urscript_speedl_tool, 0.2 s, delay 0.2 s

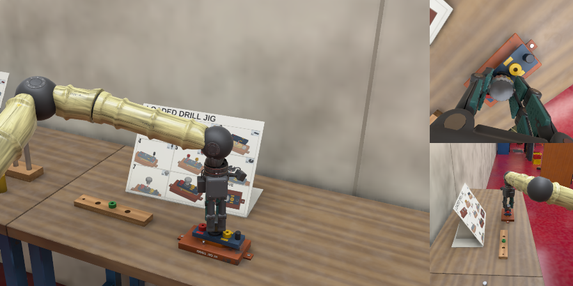R 17 783 1225, 1 100 0, 9 0 -100, 41. Base. Camera 875, 1 41 91, 100 -2 0

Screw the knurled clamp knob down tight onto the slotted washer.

speedl(in_tool([-0.001, -0.002, 0.000, 0.00, 0.00, 0.00]), a=5)
rq_move(131)
set_base([0.000, 0.000, 0.00])
